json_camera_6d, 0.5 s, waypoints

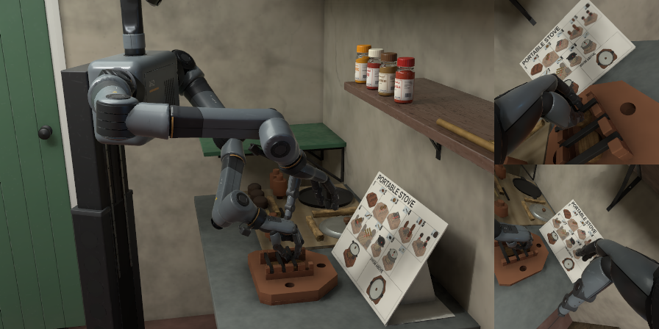R 144 105 1395, 3 95 31, 79 -21 57, 96, tips 17 -13 122, 29 106 123, 6 107 125, -18 107 121. L 127 259 1668, 30 89 35, -95 32 0, 5, tips 17 -36 123, 24 -57 125, 6 -57 125, -13 -42 57. Base. Camera 845, -3 -95 -31
{"right": {"position": [0.144, 0.105, 1.395], "rotation": [-0.606, -0.228, 0.762, 0.795, -0.207, 0.571], "gripper": 0.096, "thumb": [0.017, -0.013, 0.122], "index": [0.029, 0.106, 0.123], "middle": [0.006, 0.107, 0.125], "ring": [-0.018, 0.107, 0.121]}, "left": {"position": [0.127, 0.259, 1.668], "rotation": [0.112, 0.326, -0.939, -0.947, 0.321, -0.002], "gripper": 0.005, "thumb": [0.017, -0.036, 0.123], "index": [0.024, -0.057, 0.125], "middle": [0.006, -0.057, 0.125], "ring": [-0.013, -0.042, 0.057]}, "base": [0.000, 0.000, 0.000]}

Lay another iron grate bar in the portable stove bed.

{"right": {"position": [0.144, 0.106, 1.394], "rotation": [-0.599, -0.227, 0.768, 0.800, -0.205, 0.564], "gripper": 0.096, "thumb": [0.017, -0.013, 0.122], "index": [0.029, 0.106, 0.124], "middle": [0.006, 0.107, 0.125], "ring": [-0.018, 0.107, 0.121]}, "left": {"position": [0.129, 0.269, 1.671], "rotation": [0.109, 0.323, -0.940, -0.990, 0.124, -0.072], "gripper": 0.000, "thumb": [0.018, -0.051, 0.118], "index": [0.023, -0.049, 0.122], "middle": [0.006, -0.049, 0.121], "ring": [-0.013, -0.041, 0.058]}, "base": [0.000, 0.000, 0.000]}
